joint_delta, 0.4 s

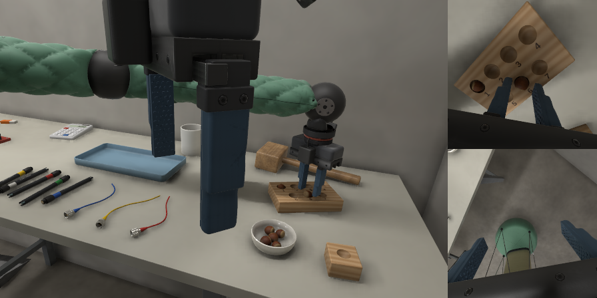R joints 88 54 -69 126 -80 106 -107, 604 -218 293, 0 0 -100, 0 -100 0, 110. L joints 83 15 -86 56 82 -87 53, 1010 44 54, 0 0 -100, 21 -98 0, 32. Torso joints 666. Camera 540 -405 387, 43 83 -36, 90 -44 4

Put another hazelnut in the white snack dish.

R500500500500500500500500 L494500500500495506499500
